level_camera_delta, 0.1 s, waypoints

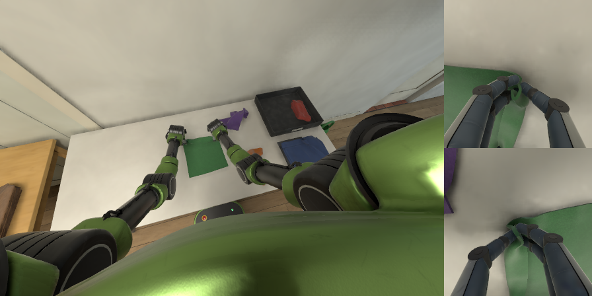R -47 927 531, 2 100 -4, 21 -4 -98, 0, tips 0 -10 147, 12 5 147, -12 7 148. L -266 919 494, 1 100 -4, -29 4 96, 0, tips 0 11 146, 12 -6 148, -12 -2 147. Base. Camera 955, 0 90 44, 100 0 0

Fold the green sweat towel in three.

R503473490498500500500t500527485i500481490m500479489 L505475484499500500500t500473485i500521489m500519489 B500500500
